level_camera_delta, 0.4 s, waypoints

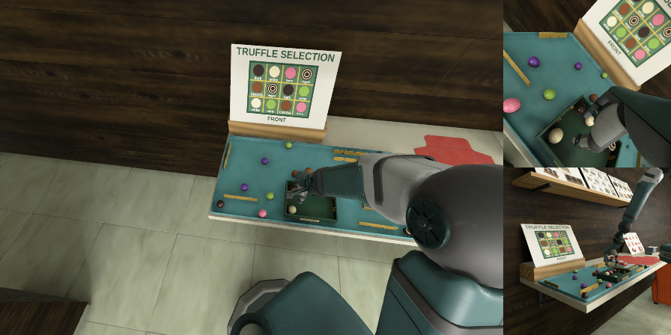R 171 699 321, 1 98 -20, -3 20 98, 22, tips 14 21 124, 15 72 125, 6 44 74. Base. Head 55 58. Camera 797, 0 85 53, 100 0 0

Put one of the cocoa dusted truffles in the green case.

R570528645523514499501t500499500i500500500m500499500 B500500500 E499500
